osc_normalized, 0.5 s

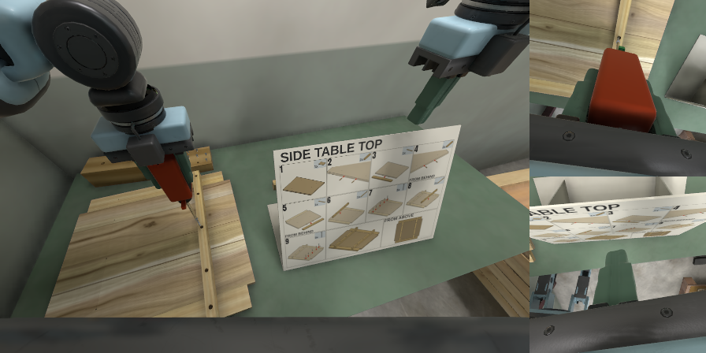R 463 -246 344, 1 0 -100, 34 -94 1, 0. L 412 164 249, -1 1 -100, 26 -97 -1, 42. Base. Head 0 50. Camera 191 0 516, 64 0 -77, 0 -100 0

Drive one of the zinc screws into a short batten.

[0.000, 0.000, 0.000, 0.000, 0.000, 0.000, 0.99, -0.002, -0.005, -0.150, 0.000, 0.000, 0.000, 0.42, 0.000, 0.000, 0.000, 0.000, 0.000]
